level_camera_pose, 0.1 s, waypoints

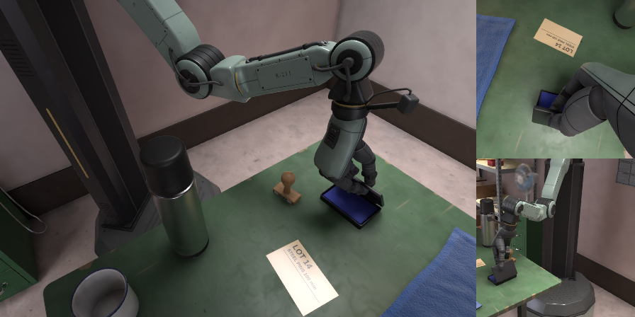R 231 473 402, 60 80 1, -75 56 -36, 0, tips 19 45 148, 22 64 150, 8 53 77, -14 50 68. Camera 550, -4 69 72, 100 6 0
R558618350560580501425556464000t500500500i500500500m500500500r500500500

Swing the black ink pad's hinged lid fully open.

R560618352549587493419543459000t501510497i501490497
